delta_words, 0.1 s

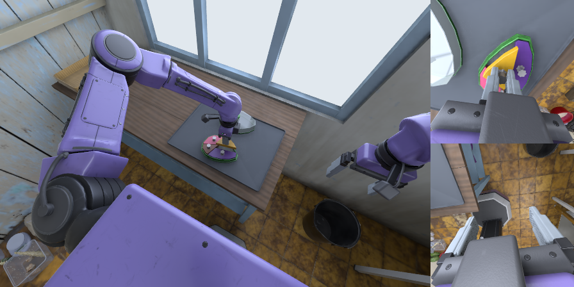R 363 439 162, 0 100 0, 88 0 -47, 94. L 49 625 414, 0 100 0, -30 0 -95, 16. Camera 707, 0 85 53, 100 0 0

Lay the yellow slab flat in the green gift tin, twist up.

R right 0 L down 17 near 1 close 4
